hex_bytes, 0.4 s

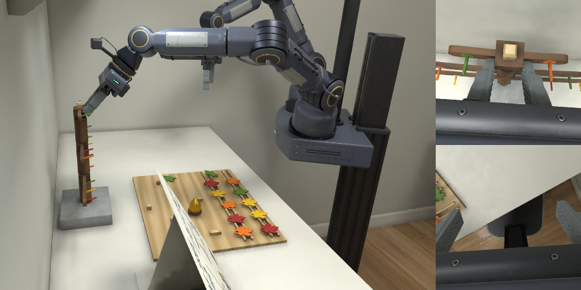R -16 305 1449, 0 100 0, 12 0 99, 110. L -316 288 966, -61 76 -20, -31 0 95, 31. Base. Camera 591, 2 36 93, 100 -6 0

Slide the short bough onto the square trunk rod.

8008008008008008000007DB7FB82F80080080094E800800800
